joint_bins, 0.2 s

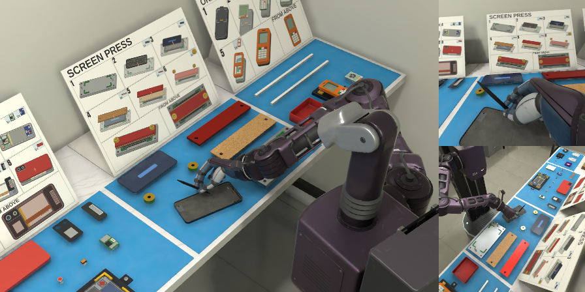R joints 92 39 -115 121 15 -47 145, 501 16 37, 14 69 -72, 99 -15 4, 2, tips 13 32 104, 21 47 105, 4 46 104, -8 34 49, -17 32 45. Torso joints 545. Base. Camera -378 609 1105, 60 -45 -66, -59 -80 0

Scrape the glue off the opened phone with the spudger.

129 152 124 135 125 142 119 0 128 128 128 128 128 128 128 128 128 128 128 128 128 128 128 129 128 128 128
